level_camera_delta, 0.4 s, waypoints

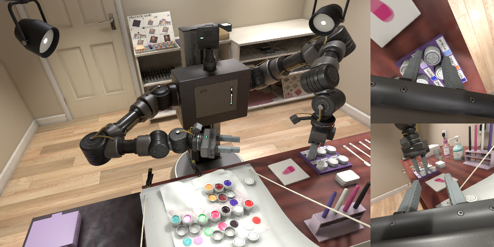R 138 522 607, 98 0 -20, -20 2 -98, 44. L 421 588 618, 0 100 0, 52 0 85, 37. Base. Camera 623, -5 57 82, 100 8 0

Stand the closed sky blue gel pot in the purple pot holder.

R500500500 L495443521500500500500 B500500500
